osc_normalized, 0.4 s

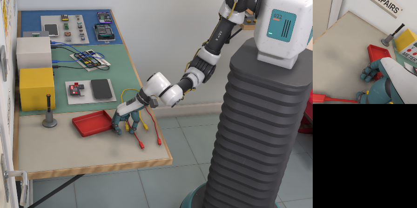R 454 -406 15, 10 3 -99, 52 -85 2, 29, tips 15 24 124, 24 68 125, 6 69 126, -10 40 66, -21 39 59. Base. Camera 1591 239 1020, -75 -35 -56, -47 88 8

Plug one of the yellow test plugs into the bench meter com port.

[-0.165, -0.064, 0.001, -0.001, -0.001, 0.015, 0.38, 0.000, 0.000, 0.000, 0.000, 0.000, 0.000, 0.000, 0.000, 0.000, 0.000, 0.000, 0.000, 0.000, 0.000, 0.000, 0.000, 0.000, 0.000]
